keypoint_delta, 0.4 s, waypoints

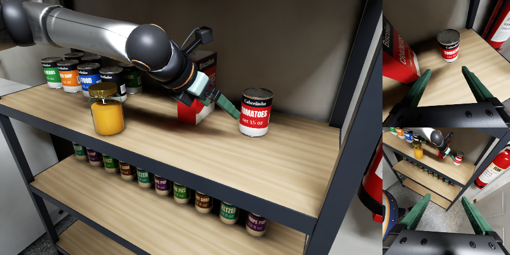R -33 51 10, 17 62 77, 99 -13 -11, 80. L 63 219 495, 56 66 50, 66 1 -75, 80. Camera 319, 0 48 88, 100 0 0

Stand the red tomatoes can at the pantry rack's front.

R500500500500500500500500500 L551511516497503503493505499
